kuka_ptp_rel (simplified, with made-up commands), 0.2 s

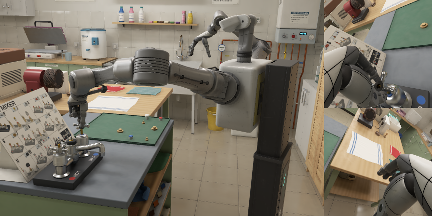R joints 27 98 16 111 -84 93 -150, 445 -400 1238, 0 0 -100, 100 0 0, 104, tips 9 -10 133, 25 112 135, 7 113 135, -11 113 131. L joints 94 105 -101 115 108 -39 -9, 560 484 1030, 0 0 -100, -87 50 0, 10, tips 16 -32 134, 17 -67 135, 7 -49 67, -11 -47 60. Torso joints 697. Base. Camera -352 1361 1464, 49 -82 -28, -86 -52 2

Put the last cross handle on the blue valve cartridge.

L: PTP_REL {A1 -0.16, A2 -0.03, A3 -0.08, A4 0.05, A5 -0.12, A6 0.23, A7 0.02}
L: GRIP(0.0)
